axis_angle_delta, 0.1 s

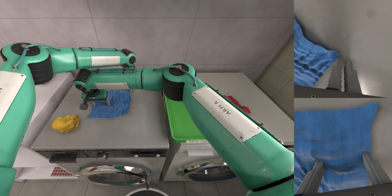R 583 257 15, 24 2 -97, -7 100 0, 70. L 712 99 18, 0 0 -100, 66 -76 0, 6. Base. Head 0 45. Camera 135 0 510, 71 0 -71, 0 -100 0

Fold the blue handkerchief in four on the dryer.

right position: 0.0 0.0 -0.8; rotation: -0.96 0.26 -0.11 0.8; gripper: 7.0
left position: 0.8 -0.9 -0.4; rotation: -0.11 0.14 -0.98 0.7; gripper: 1.7
base: 0.0 0.0 0.0
